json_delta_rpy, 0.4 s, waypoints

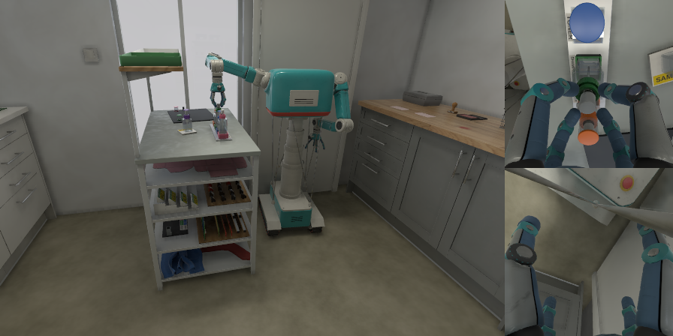R 130 -214 580, -1 0 -100, 98 -21 -1, 126, tips 0 -73 123, 72 0 123, 0 72 123, -72 0 123. L -236 554 1009, -2 -1 -100, -78 63 1, 33, tips 0 23 122, 24 0 123, 0 -23 123, -23 0 123. Base. Camera -1876 575 1356, 90 -13 -42, -13 -99 2

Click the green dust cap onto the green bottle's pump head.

{"right": {"position": {"x": 0.7, "y": 0.3, "z": -0.1}}, "left": {"position": {"x": 12.4, "y": 13.4, "z": 33.8}, "rotation": {"roll": 0.0, "pitch": -0.3, "yaw": 0.0}, "grip": 0.37, "thumb": {"thumb_x": 0.0, "thumb_y": 7.2, "thumb_z": 0.5}, "index": {"index_x": 7.0, "index_y": 0.0, "index_z": 0.0}, "middle": {"middle_x": 0.0, "middle_y": -7.3, "middle_z": 0.0}, "ring": {"ring_x": -8.6, "ring_y": 0.0, "ring_z": 0.4}}, "base": {"forward": 0.2, "left": 0.0, "turn_left": 0.0}}
